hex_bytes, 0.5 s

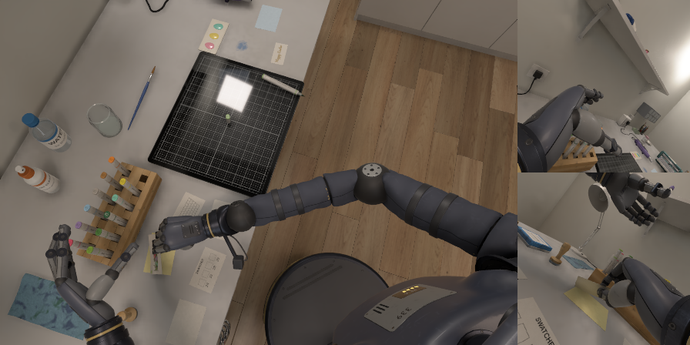R -230 837 82, -68 71 -19, -68 -71 -19, 0, tips 16 44 123, 16 55 125, 6 45 63, -10 43 56, -22 42 51. L -272 595 74, 20 9 98, 94 28 -22, 96, tips 15 12 123, 21 -106 124, 4 -106 125, -13 -107 122, -28 -104 102. Camera 881, 1 95 32, 100 -2 0

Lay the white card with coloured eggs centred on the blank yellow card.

7F9756832800800800FFE800800800800800800800800800800800800800800800800800800800800800000800800800800800800800800800800800800800800800
